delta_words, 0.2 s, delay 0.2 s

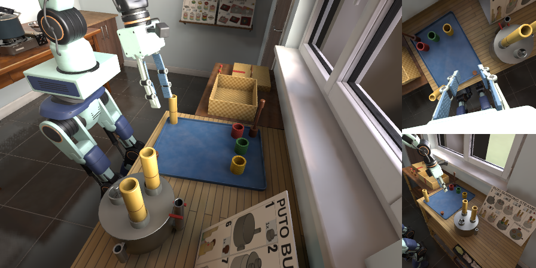R -100 296 501, 23 97 -11, -40 -1 -92, 54. Base. Camera 586, 4 66 75, 100 -6 0

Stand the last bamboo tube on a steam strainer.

R down 26 away 99 tipaway 2 ccw 10 tipleft 4
